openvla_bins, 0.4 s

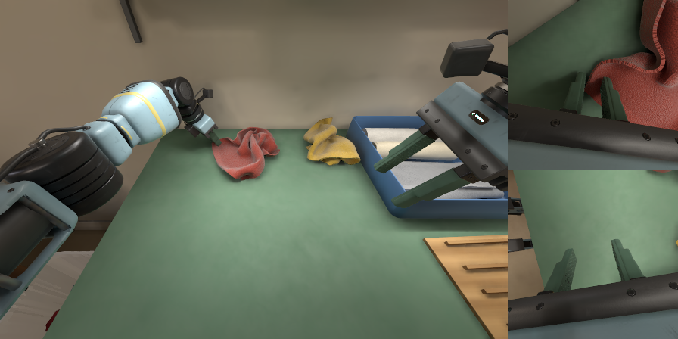R 200 17 270, -42 58 70, 1 -77 64, 51. L -137 -102 666, 33 47 82, 69 48 -55, 22. Base. Head 0 45. Camera 416, 0 -71 -71

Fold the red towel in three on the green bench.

128 128 128 128 128 128 117 131 130 126 128 128 128 36 128 128 128 128 128
